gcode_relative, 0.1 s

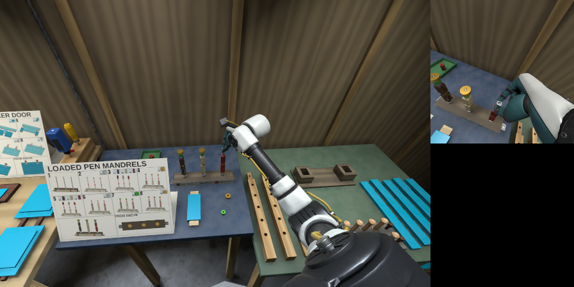R 541 -409 1008, 19 33 -93, 87 -49 0, 2, tips 16 32 125, 16 55 126, 6 44 68, -10 41 61, -22 40 55. Base. Head -33 41. Camera 62 -52 1557, 63 -41 -66, -55 -84 0

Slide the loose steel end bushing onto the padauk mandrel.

G91 G1 X-0.5 Y0.0 Z-3.2 A0.0 B0.0 C0.0 S0.0
